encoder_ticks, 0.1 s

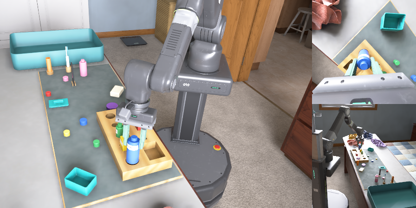R joints 18 55 76 1 42 -8, 603 -239 827, 11 -3 -99, -17 -98 1, 39. Torso joints 456. Base. Camera 1246 -162 1400, -83 -3 -55, -8 99 8
2248,2675,2911,2054,2531,1957,39,456,0,0,2048

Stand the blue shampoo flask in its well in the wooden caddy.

2247,2678,2906,2052,2542,1959,36,456,0,0,2048
